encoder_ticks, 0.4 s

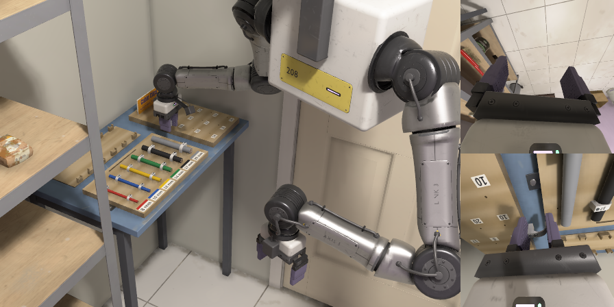R joints -36 18 55 93 38 -85 20, 43 -633 864, -1 -1 -100, 94 34 -1, 29. L joints 18 33 -64 124 30 -101 71, 274 110 932, 0 0 -100, 0 100 0, 94. Torso joints 525. Base. Camera 1010 742 1903, -55 -61 -57, -75 66 2
1644,2250,2674,3110,2477,1080,2277,29,2250,2419,1319,3464,2395,904,2856,94,525,0,0,2048

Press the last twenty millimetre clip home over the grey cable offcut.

1691,2243,2621,3124,2434,1072,2327,0,2250,2419,1319,3464,2395,904,2856,94,525,0,0,2048
